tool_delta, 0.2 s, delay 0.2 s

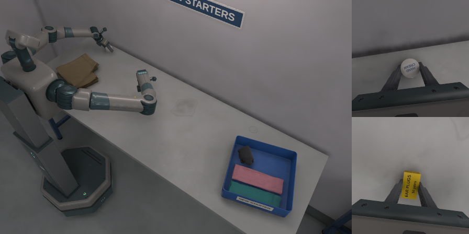R -196 1544 1384, 0 100 -1, 28 -1 -96, 49. L -549 1541 1986, 26 90 35, 81 0 -59, 57. Base. Camera 1565, 2 78 63, 100 -2 0

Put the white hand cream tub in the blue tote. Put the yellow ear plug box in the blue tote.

R503494434501500495495 L521505434501500498495 B500500500
